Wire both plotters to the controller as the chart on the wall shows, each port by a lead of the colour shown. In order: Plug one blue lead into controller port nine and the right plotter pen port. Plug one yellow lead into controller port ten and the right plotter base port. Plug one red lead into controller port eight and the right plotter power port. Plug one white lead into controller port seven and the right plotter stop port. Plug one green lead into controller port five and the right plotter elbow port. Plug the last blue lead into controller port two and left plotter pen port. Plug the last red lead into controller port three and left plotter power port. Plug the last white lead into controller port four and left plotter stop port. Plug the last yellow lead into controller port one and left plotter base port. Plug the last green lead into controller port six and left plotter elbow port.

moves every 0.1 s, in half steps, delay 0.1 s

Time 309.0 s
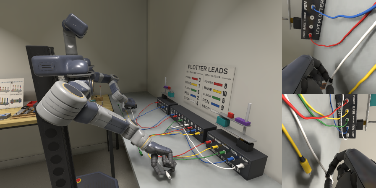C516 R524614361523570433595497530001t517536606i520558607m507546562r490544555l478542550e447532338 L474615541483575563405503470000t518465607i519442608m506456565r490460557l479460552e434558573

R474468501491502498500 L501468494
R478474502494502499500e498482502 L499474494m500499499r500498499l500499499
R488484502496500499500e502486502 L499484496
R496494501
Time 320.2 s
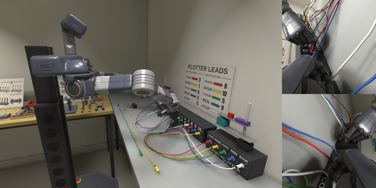C516 R559612478553584514469503595000t518538604i519552606m507544565r491541558l479541552e502530394 L546613523547586517471497596000t519462605i519448607m506457564r490459557l479460552e446552566

Lm500499499r499499499
R535496499r499501499 L525496515
hold
R533496500 L523496514
R516498499 L512496508
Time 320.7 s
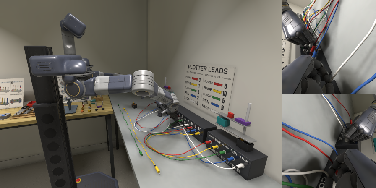C516 R559612478553583514469503595000t519538604i519551606m507545563r490542556l478542551e502531395 L546613523548586517472497596000t520462604i520448607m506455563r490458556l478459551e447552565

R500498500 L500496500
hold
R509498502 L507496503
R516496501 L512496508
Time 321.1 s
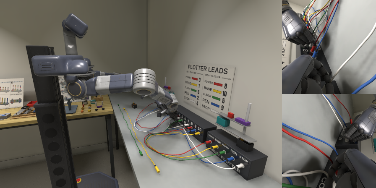C516 R559613478554583514470504595000t518538605i519551607m507545563r490542556l478542551e502529393 L545613523548586518471497596000t519462605i519448607m506455563r490458556l478459551e446551567

R520496500 L516496509
R527496501 L519496513
R531496500 L523496514
R535496499 L525496515
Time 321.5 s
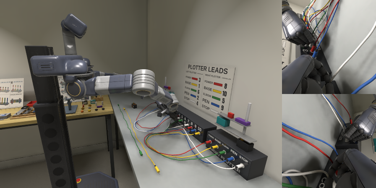C516 R559613478553583514469503595000t518538604i519551607m507545563r490542556l478542551e502530394 L546613523548586517471497596000t519462605i519448608m506455563r490458556l478459551e446552566

R539494501 L528496517
R539494501
L526496517
hold
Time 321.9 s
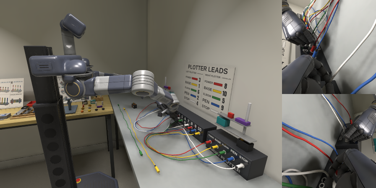C516 R559612478553584515469503595000t519538604i519551606m507545563r490542556l478542551e502531395 L546613523548586517472497596000t520462604i520448607m506455563r490458556l478459551e447553565

hold
R518498500502502498500t501517491i503485490m500500501r500501500 L512498510500498498500t500483491i503516488r500499500l500500501
R502500500500500500500t500507497i501496496m500498503r500500502l501498502 L500498502500500500500t499493497i501506495m500501505r500501504l500500503e495488507
R496498501t499496501i499508500m500499506r500499505l501498506 L498496498t498504501i499493499m500499507r500502508l501502507
R496492499t499492503i498513501m500498508r500498509l500499505 L498490498t498509503i498488500m500501510r500501505l500501505
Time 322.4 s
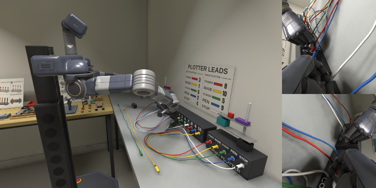C516 R559613478553583515469504595000t518538604i519553606m507543565r490542558l479540552e502530394 L545613523548586517472496596000t519462604i519447607m506456566r490458558l478459553e446552566

R487478498t499490504i498513502m500500504l500499503 L489476496t498510504i498488501r500500503
R475464495t499490504i498512502m500500502l500500502 L476462490t498510503r500500502l500500502
R460450492t500497500m499501504 L461450487t500503500i500498501
R452444483502502500500i500500501l500500502 L451446487t500499499r500500502e476456525
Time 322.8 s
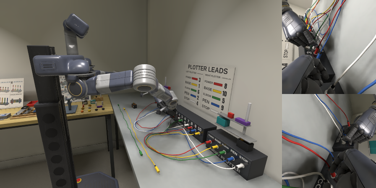C516 R556607477553583515469503595013t517527608i517567608m507543571r490540566l478539557e501524392 L543607522548586517472497596012t517473608i517434608m506457574r490459564l478460558e444548569

R459460467510506498500t500502498i500497500 L451462499502494498500i500501500r500500502l501500501
R472482452519512494500 L458482514501486496500
R478494441523518493500l501500501 L460492522501482496500
R477496435521522492500 L454496525503478495500l500501501
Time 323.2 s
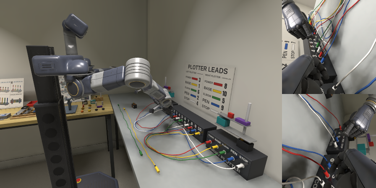C516 R548600469557580519475495597011t517529606i517566608m506543574r490540566l478539559e495518380 L532600523549585521465497594010t517471607i517435608m506457574r490459566l479460559e437539575

R475496434519526492500 L450496524503474495500e470434512
R475496436519528492500 L445498523502472498500e473440507
R477500435515530493500 L445500523500470500500e471478510
R477502435513532495500 L447502521500468500500
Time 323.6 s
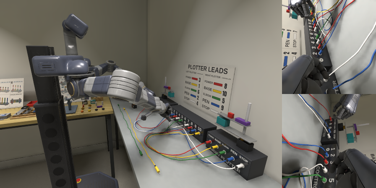C516 R543599454565574518495481598010t517529606i517566608m506543574r490540566l479539559e484526361 L521599529545583532447496585010t517471607i517435608m506457574r490460566l478461560e429526578

R476504438512534498500 L449504522500464502500
R476504438510534498500 L449502522500464502500
R477502435506534499500e460504471 L449500522500464502500
R477502435504534501500i500499500e465490476 L449500522501464504500
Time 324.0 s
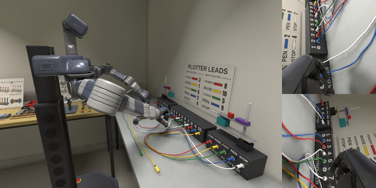C516 R539600440570571506520473594010t517529606i517566608m506543574r490540566l479539559e473531349 L509600534535583543427495568010t517471607i517435608m506457574r490460566l478461560e420532582

R477502435504532501500e466492480 L449502522501464504500
R477504435503532504500 L449504522499464504500
R477502435501532506500 L447504523499466504500
R475502436501532506500 L445504523499468504500
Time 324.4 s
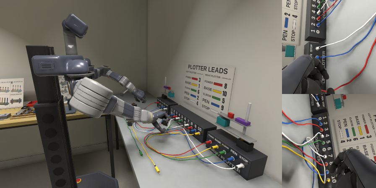C516 R534601424568573491543471585010t517529606i517565608m506543574r490540566l479539559e464530344 L498601540519585550411494545010t517471607i517435608m506457574r490460566l478461560e415538584

R475502434499532506500 L447502523500466502500e488504502
R477502435497534507500 L447504521500466502500e490504502
R478502437495534507500 L449504520502466500500
R478504437496534509500 L449506520502466500500
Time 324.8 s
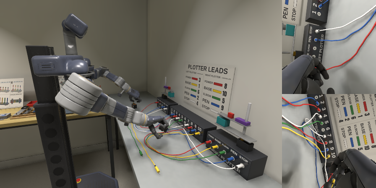C516 R528601409560576474565474571010t517529606i517565608m506543574r490540566l479539559e457527341 L485602545505585552402493521010t517471607i517435608m506457574r490460566l478461560e410540585

R478504439496534509500e499480506 L451510520504468499500
R478506439493536507500e505482503 L451512520507468496500
R478510439491534508500e507490505 L451514520509468496500
R478514439490532510500 L453518519509470496500
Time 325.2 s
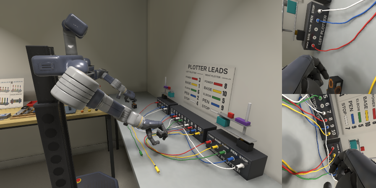C516 R523603394545578457583481552010t517529606i517565608m506543574r490540566l479539559e455523341 L474604549493583555400495495010t517471607i517435608m506457574r490460566l478461560e408545585

R481518443490530510500 L458520516511474496500
R481522447490526510500 L462520516515476495500
R483526454488522511500 L468520512515480495500
R486526462490516510500e509522502 L473520509513484495500
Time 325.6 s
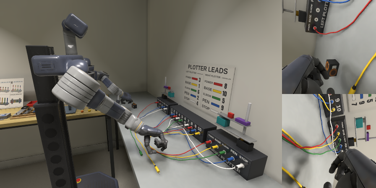C516 R518607381528577443593491534010t517529606i517565608m506543574r490540566l479539559e456523342 L465608553485578561403500476010t517471607i517435608m506457574r490460566l478461560e409551584

R488522472493512507500e490530490 L477518509510488498500
R489518478496508503500e483526487 L481514506504492499500
R493510487 L486508503
L494502501
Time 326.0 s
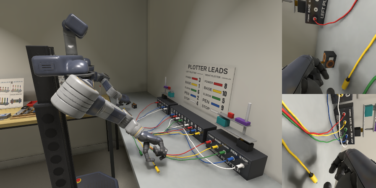C516 R516612375520575438596497527010t517529606i517565608m506543574r490540566l479539559e455528340 L460612555482575563405504468010t517471607i517435608m506457574r490460566l478461560e411555582

hold
hold
hold
hold
R498518500502496500500 L498520502500494500500
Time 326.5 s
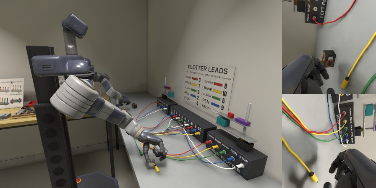C516 R516612375520575437596497527010t517529606i517565608m506543574r490540566l479539559e455528340 L460612555482575563405504468010t517471607i517435608m506457574r490460566l478461560e410555582

R500536500502492500500 L499538504500490500500
R500540498500492500500 L498542502500490500500e510524490
R498534498500494500500 L498536500498492500500
R498526500 L498528500
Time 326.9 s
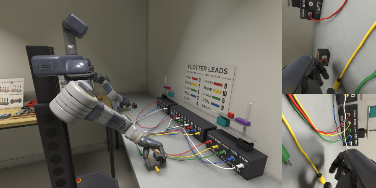C516 R516619375523576439595497531010t517529606i517565608m506543574r490540566l479539559e454533340 L460619556478575562407503463010t517471607i517435608m506457574r490460566l478461560e412560581

R498518500 L498520500
R498510500 L498510500
hold
Rt501500501 L500504500500500500500i500501500
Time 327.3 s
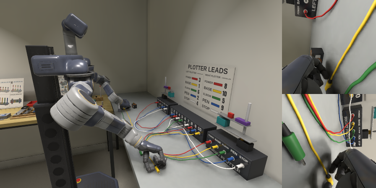C516 R517623375524576439594496533010t517529606i517565608m506543574r490540566l479539559e454536340 L460623556477575561408503461010t516471606i517435608m506457574r490460566l478461560e412562580

Ri500499500 Lt502500501
Rt501503501i501495500 Lt502497500i501504500
Rt501504501 L498504500t502495500i501505500
Ri501495500
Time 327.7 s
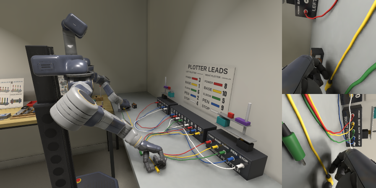C516 R517623375524576439594496532008t517530606i518564608m506543574r490540566l479539559e454536340 L460623556477576561408504461008t516470606i518436608m506457574r490460566l478461560e412562580

Rt501503500i501495500 Li501505500
Ri501495500 Li501505500
Rt501502500i501495500
Rt500502500i500495500 Lt500498500i500505500
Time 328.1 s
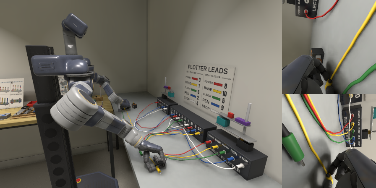C516 R517623375524576439594496533003t517534606i518561608m506543574r490540566l479539559e454536340 L461623556477576561408504461003t517466606i518440608m506457574r490460566l478461560e412562580

Rt500502500i500495500 Lt500497500
Rt501498500i500499500 Lt501502500i499500500
Rt501505497i501493496m500500498r500500499l500500499 Lt501495497i501506497m500500499r500500499l501499498
Rt502513492i503486491m500500497r500500497l500500497 Lt502487493i503513492m500500497r500500497
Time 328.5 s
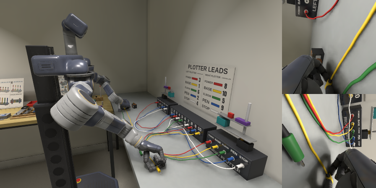C516 R517623375524576439594496533002t517534606i518559608m506543574r490540566l479539559e454536340 L461623556477576561408504461002t517466606i518441607m506457574r490460566l478461560e412562580

Rt503519489i504482488m500500497 Lt503481489i504518488l501500497
R496502501m500500497r500500497l501501497 Li504518489m500500497r500500497l501500497
R496496501i504481488m500500497r500500497l501501498 L498498498m500500497r500500497
R496488501m500500497l501501498 L498490498i504519488m500500497l501500498
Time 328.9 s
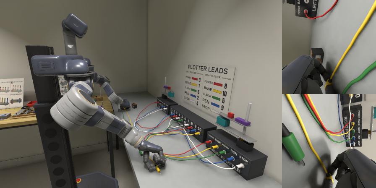C516 R517623375524576439595496532000t517536605i519559607m506543570r490540562l479540556e454536340 L460623556477576561408504461000t517464605i518441607m507457570r490460562l479461556e412562580

R496480503496500499500t502517490i503483489m500500497r500500497l500500498 L499482496m500500497r500500497l500500498
R495476505493500497500t502513492i503487492m500500497l500500498e511488504 L500476492t502485491i503515491m500500497l500500498
R494472509491500496500t501508495i502491495m500500497r500501497l500500498e515490505 L502470489t501489494i502511494m500500497r500499497l500500498
R494468511489500496500i502491495m500500497r500501497l500501498e518490507 L504466487t500492495i501509495m500500497r500499497l500499498e518496497
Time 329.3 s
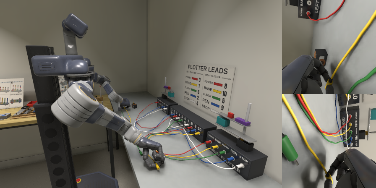C516 R516618375525574437594496533000t518535606i518558608m506543566r490540559l479540553e455534340 L461619554477576561408503461000t518465606i519442608m507457566r490460559l479461554e412561580

R494464513489500498500m500500497l500501498 L503466485m500500497l500499498e521494494
R494464513491500496500m500501498r500501498 L503466485m500499498r500499498
R494468513491500496500 L504468487
R494472511491500498500 L504472487t501492496m500498499r500499499l500499499
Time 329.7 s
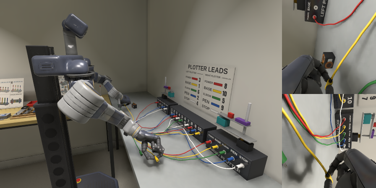C516 R515611378527568432594496533001t518535606i519558608m506544563r490541556l478541551e458532341 L462611551477576561408503461001t517465606i518442608m507456563r490459557l478460552e416561579

R497484507m500501499r500502499 L501484494
hold
L498500500
hold
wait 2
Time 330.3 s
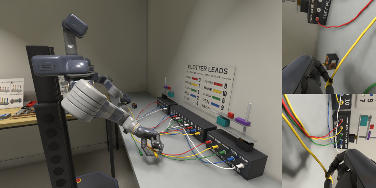C516 R515608379527566430594496533001t518535606i519558608m506545562r490543555l478541551e460531342 L463608550477575561408503461002t518465606i518442608m507455562r490458556l478459551e418561579

hold
L498500500
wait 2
R503492514496496503500 L507496496504506497500
R510488529493490505500 L517492495505512495500
R514486538491486508500 L523492493507518495500
R513486544491484508500e543482524 L525492493507522495500
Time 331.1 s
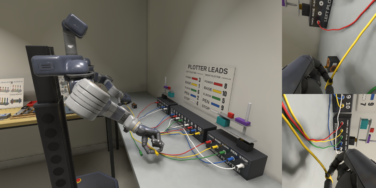C516 R516606382528564429593499537001t518535606i519558608m506545562r490543555l478541551e463531344 L465607549481574564406506465002t518465606i518442608m507455562r490458556l478459551e420560579

R512488549493480507500 L526492495505526495500
R512490553493478507500 L527494495503530495500
R510492561496476509500 L530494496503532495500
R511492567496476509500 L534494495503534495500e490454512
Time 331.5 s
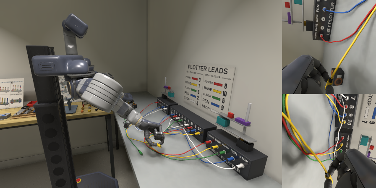C516 R520604393535562430587508550001t518535606i519558608m506545562r490543555l478541551e472528349 L472606548497572569402510485002t518465606i518442608m507455562r490458556l478459551e421554580

R511492575496474509500 L538496495501536496500t501491495r499499500e486448513
R511492586498472509500 L540496496499536496500e478450512
R508494594500472510500 L542494498499536494500t501489494i502511493e476450511
R507494598500474510500 L545494499499536496500t501487493i503513492
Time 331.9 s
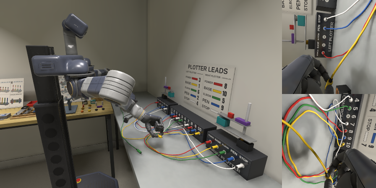C516 R523603410544563436574515566001t518535606i519558608m506545562r490543555l478541551e481526357 L482605547518570569402513512002t518465606i518442608m507455562r490457556l478459551e418543583

R509494598502474510500e544500559 L547496499499536496500t501485491i503515490
R509496598502474510500e541494555 L547496499497536496500t502483490i504516489
R511496596502474510500t501509495i501491494e535498556 L545496501498534498500t502481488i504518487
R512498593502474510500t501508496i501492495e530498551 L544498506498532500500
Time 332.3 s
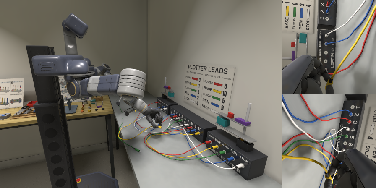C516 R525602433551567445558521579001t518535606i519558608m506545562r490543555l478541551e492526370 L493604547537570561409515538001t517465606i519442608m507454562r489457556l478459551e413533584

R512498593504474509500t501509495i501491494e526500550 L542498506498530500500t503480488i505519487
R512498593504474509500t501511494i502489493e524504548 L540496506498528500500i504519487
R514500593504474509500t501513493i502487492e521506555 L540498506498528502500
R515502595504474507500t502515491i503485490e521506553 L540498506498530502500
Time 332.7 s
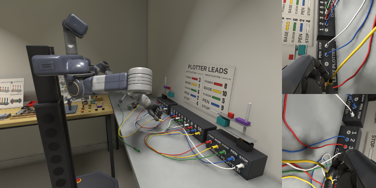C516 R529602455555572457539523589001t518535606i519558608m506545562r490543555l478541551e498526382 L503604547550571550420515558001t517465606i518442608m507454562r489457556l478459551e411527584

R515502595504472507500t502517490i501484489e518508551 L540498504499530504500
R516502593505470507500t503519488i502482487e514506552 L538498507501530504500
R517502586505470505500 L538498507501528504500
R519504578505470503500t503519488 L536500505501528506500
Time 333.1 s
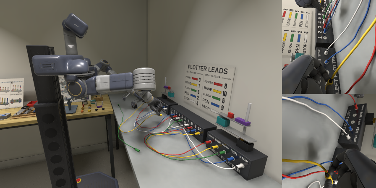C516 R532603477558576471518523596001t517535606i519558608m506545562r490543555l478541551e502527395 L513604549557572538435513575001t517465606i518442608m507455562r489457556l478459551e412525584

R521504565505470503500 L536500505504526507500
R524506550507472503500 L534500508504526507500
R528510539506472501500 L534502508504524507500t502481489i504518488
R529514531506474501500 L532508508505522507500t502484491i503515490r500499499
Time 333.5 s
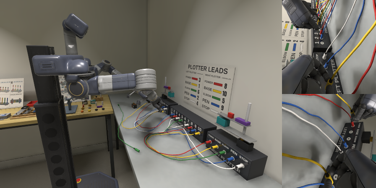C516 R538604493561578486496520598001t518535606i519558608m506545562r490543555l478541551e503529402 L521605551560575527451508587001t517465606i518442608m507455562r489457556l478459551e417526583

R527516523508478498500 L530512506507520507500t502485492i503515491
R528516517510480498500 L528516507507516507500t501490495i502511494l500499499
R525516511509482496500e502526502 L524516506507514505500t501491495i502510494l500499500
R522514506509486496500 L521514504505512505500
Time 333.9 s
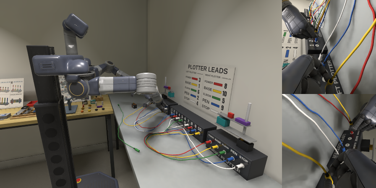C516 R544608500562578502478515596001t518535606i519558608m506545562r490543555l478541551e504534404 L528608552560577522464501593001t517465606i519442609m507454562r490456555l478458551e425528580

R515514505506490499500t502518489i504483489l500501500 L517514503503510504500
R513514504502492500500t501513492i502487492l500501499 L513514502502506502500
Rt501509495i502491495m500500499r499501499 L506508501
R498502498t501508495 L502502500502502500500
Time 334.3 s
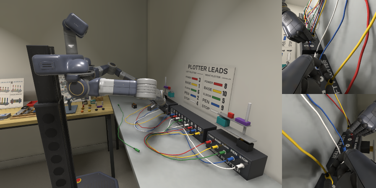C516 R549611502563577510470512595001t518535606i520557608m506545562r490543555l478542551e504540404 L533612553559578519472498596001t517464606i520443609m507454562r490456555l478458551e430532578

Rt501508496i498492495m501500500 L498498498
Rr500499501l500500501
hold
hold
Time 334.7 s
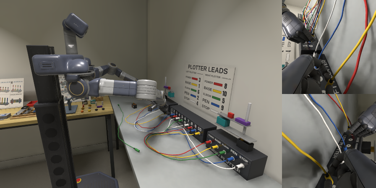C516 R549612502563577511470512595001t517535606i519557608m507545562r490544555l478542550e504540404 L533612554559578519473497596001t517464606i520443609m507454562r490456555l478458551e431532578

R500498498 L500496498
R500496498 L499496496
hold
hold
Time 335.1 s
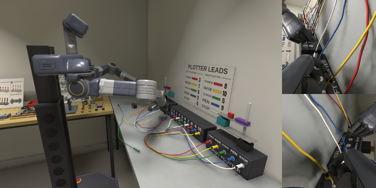C516 R549611502563577511470512595001t517535606i519557608m507545562r490543556l477542551e504540404 L533612553559578519473497596001t517464606i520443609m507454562r490456555l478458551e431532578

R497498496498500500500
hold
R502498500498502502500 L502496500500496500500
R509500502497504507500 L508496500498490498500
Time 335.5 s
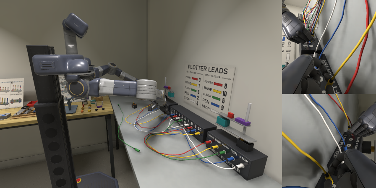C516 R549611502562578510470512595001t517535606i519557608m507545562r490543556l477542551e504540404 L533612553559578520472497596001t517464606i520443609m507454562r490456555l478458551e431532578

R509500504498502509500 L512496500498488498500t502491496
R507500503 L510498500
R506498501 L509496502
R506498501 L506498501
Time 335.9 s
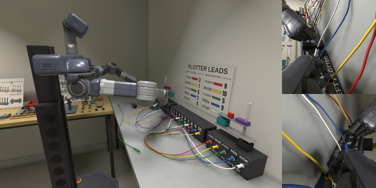C516 R551612503559580508471513595001t517535606i519557608m507545562r490543556l477542551e504542406 L536611554558578522466498594001t518464606i520443608m507454562r490456555l478458551e432531577

R506498501500502500500 L506498501
R506498501 L506498501
L504498501
Rt501510495
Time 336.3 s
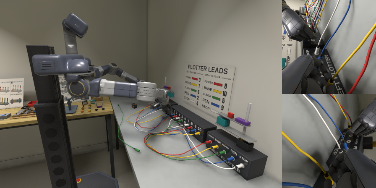C516 R553612503559581507471512595001t518535606i519557608m507545562r490543556l477542551e504543407 L537611555558578522466498594001t518464606i520443608m507454562r490456555l478458551e434532577

R502498498t502512493i502489493m499500501 Lt502489494i500512493
Rt502514492i502488492 Lt502487492i501513491l501501500
Rt502516491i501486490 Lt503484491i503515490
Rt502517490i500484489 Lt503482489i504516489
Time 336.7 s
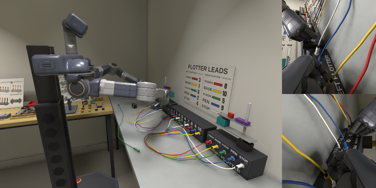C516 R553611503559581507471512595001t518535606i521557608m506545563r490543556l477542551e504543407 L537611554558578522467498594001t519465606i518443608m507454562r490456555l478458551e434532577

Rt503519488i503482487 Lt502480488i504518488
Ri503482488 Lt502479487i504519487
R502498498
R504498499 L501498504
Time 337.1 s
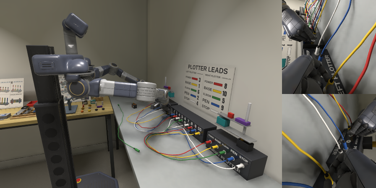C516 R553612503559581507471512595001t518535606i519557608m506545563r490543556l477542551e504543407 L537611554558578522467498594001t519465607i519443608m507454562r490456555l478458550e434532576

R506498499500500500500 L503498506
R508498498 L505498505
R512498498 L507498507
R514498497 L510500508502498500500
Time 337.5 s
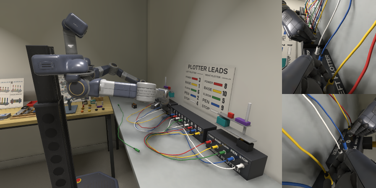C516 R553611504559581507471513595001t519535606i519557608m506545563r490543556l477542551e504544408 L538611554558578522467498594001t519465607i519442608m507454562r490456555l478458550e434532576

R512500498 L510500508
Re501498506
hold
hold
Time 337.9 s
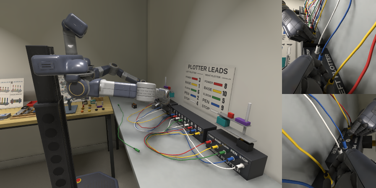C516 R554611504559581507471513595001t520535606i519557607m506545563r490543556l477542551e504544409 L538611555558578522467498594001t519465607i519442608m507455562r490456555l478458550e435533576

hold
R504500497t500511494i502491495 L501498504t501489494i502511494
R498500498498500500500t500501500i500499500 L498498500500500500500t499500500i500501500
R493500495t500498500i500501500 L493500497497502507500t500502500i499499500
